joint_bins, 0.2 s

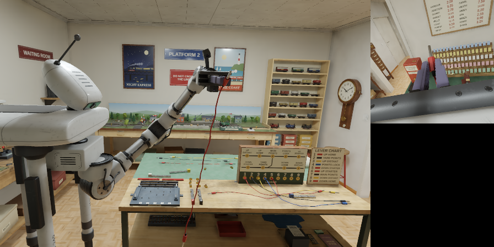R joints -48 115 46 77 29 56 26, 697 -165 770, 18 -98 -8, -98 -18 0, 14. Torso joints 688. Base. Camera 555 -812 766, 4 98 -20, 100 -4 3

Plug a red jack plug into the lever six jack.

128 128 128 128 128 128 128 0 128 129 127 129
